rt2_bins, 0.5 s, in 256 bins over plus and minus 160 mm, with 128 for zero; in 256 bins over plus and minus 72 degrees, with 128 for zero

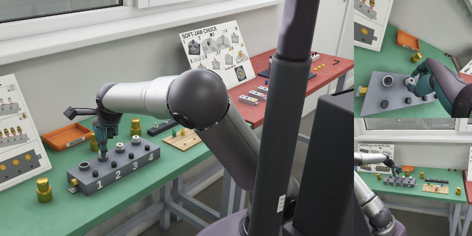R 508 243 72, -1 1 -100, 99 -16 -2, 8, tips 15 29 124, 15 60 125, 7 44 65, -10 42 58, -22 41 53. Base. Camera -397 541 644, 77 -47 -44, -51 -86 2

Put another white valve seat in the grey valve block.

0 128 128 126 128 128 128 255 128 126 129 127 131 129 128 128 128 128 128 128 128 128 128 128 128 128
